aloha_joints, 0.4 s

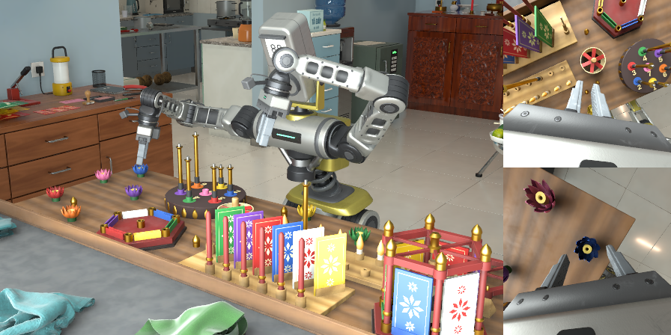R joints 142 96 -120 119 -95 108 -111, 327 -452 66, 14 -15 -98, -73 -68 0, 70. L joints 147 42 -115 90 -53 90 12, 440 198 260, 23 -15 -96, -53 -85 0, 18. Torso joints 224. Base. Camera 1665 1307 680, -70 -66 -29, -68 73 -1
[2.561, 0.736, -2.007, 1.565, -0.925, 1.578, 0.203, 0.16, 2.487, 1.675, -2.092, 2.080, -1.656, 1.883, -1.942, 0.64, 0.224, 0.000, 0.000, 0.000]

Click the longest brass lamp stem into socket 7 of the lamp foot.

[2.513, 0.836, -2.053, 1.373, -1.016, 1.698, -0.067, 0.16, 2.488, 1.674, -2.091, 2.079, -1.655, 1.884, -1.941, 0.64, 0.223, 0.000, 0.000, 0.000]
